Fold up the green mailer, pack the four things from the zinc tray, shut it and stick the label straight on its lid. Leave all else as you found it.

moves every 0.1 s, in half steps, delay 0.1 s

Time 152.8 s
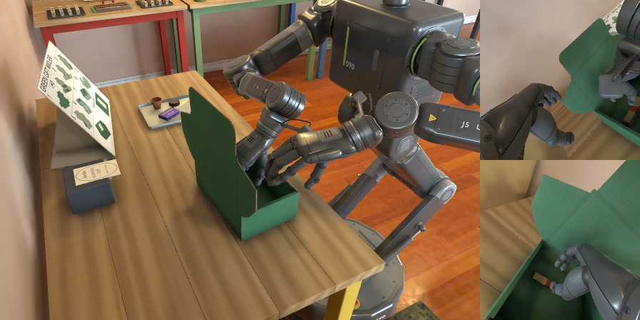C536 R505642427500600500415500448030t515524624i524569625m506569625r490540566l479539560e499610513 L524612393460592496591540511073t515497624i521409626m504409625r487409622l473408608e638577367

R496446584500508500500t500485500i500515500m500516500e464460552
R495460604500510500500e455446571
R494468614502512500500e458450582
R494472616502512498500m500502500e463448588
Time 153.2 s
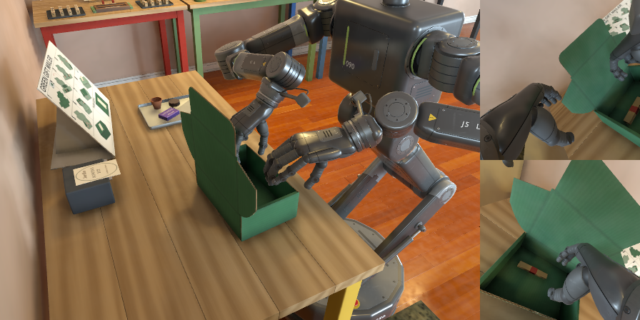C536 R504632444499600499412499453059t514510625i524584625m506585625r490540566l479539560e492602524 L524612393460592496591540511073t515497624i521409626m504409625r487409622l473408608e638577367

R492472616502510498500i500501500e466430595
R488474615500510498500e473420604
R482478613500512498500e487442607
R476480612500512498500e501468611
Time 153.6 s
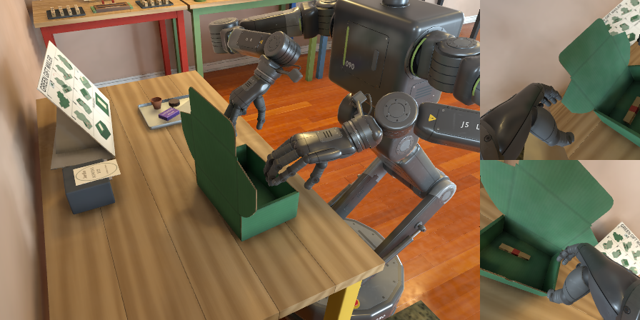C536 R502626467500600499409499459062t514509624i524585625m506586625r490540566l479539560e485590543 L524613393461592496591540511073t515497624i521409626m504409625r487409622l473408608e638577367

R471484609502512500500e510482616
R463488610502512500500e521486625
R457488608500512500500e535484629
R451494607500512498500e549486631
